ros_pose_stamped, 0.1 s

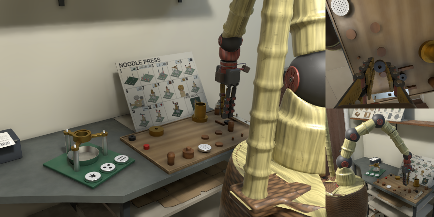R 571 -163 902, 0 -1 -100, 100 1 0, 25. Base. Camera -429 566 1372, 85 -39 -35, -41 -91 1
pose: {position: {x: 0.5708, y: -0.1628, z: 0.9024}, orientation: {x: 0.703, y: 0.711, z: -0.002, w: 0.003}}
gripper: {position: 0.0249}
base: {forward: 0.0000, left: 0.0000, turn_left: 0.000}

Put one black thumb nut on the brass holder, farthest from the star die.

pose: {position: {x: 0.5612, y: -0.0945, z: 0.9099}, orientation: {x: 0.675, y: 0.738, z: -0.002, w: -0.003}}
gripper: {position: 0.0000}
